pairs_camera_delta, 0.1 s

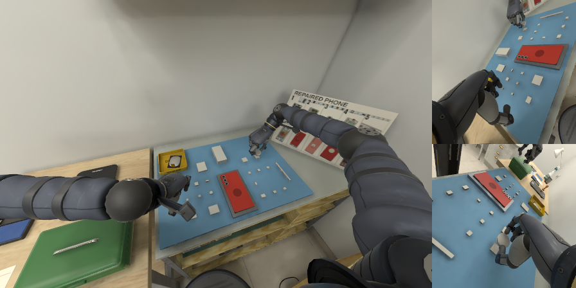R 204 44 718, -1 74 67, -87 33 -37, 17, tips 17 25 106, 17 69 108, 6 44 67, -10 41 60, -22 41 54. L -109 177 462, 0 73 68, -29 65 -70, 28, tips 16 -17 107, 16 -77 107, 6 -43 74, -10 -40 66, -21 -39 60. Base. Camera 1458, 0 -73 -68

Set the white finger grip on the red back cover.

R: position x=-21 y=+23 z=-31 rotation rx=-0.3 ry=+7.5 rz=+7.5 grip=-4 thumb thumb_x=+0 thumb_y=+1 thumb_z=+0 index index_x=+1 index_y=-4 index_z=-1 middle middle_x=+0 middle_y=+0 middle_z=+0 ring ring_x=+0 ring_y=+0 ring_z=+0 little little_x=+0 little_y=+0 little_z=+0 | L: position x=+1 y=+1 z=-1 rotation rx=+0.1 ry=+0.0 rz=+0.0 grip=-1 thumb thumb_x=+0 thumb_y=+0 thumb_z=+0 index index_x=+0 index_y=+0 index_z=+0 middle middle_x=+0 middle_y=+0 middle_z=+0 ring ring_x=+0 ring_y=-1 ring_z=-1 little little_x=+0 little_y=+0 little_z=+0 | base forward=+0 left=+0 turn_left=+0.0
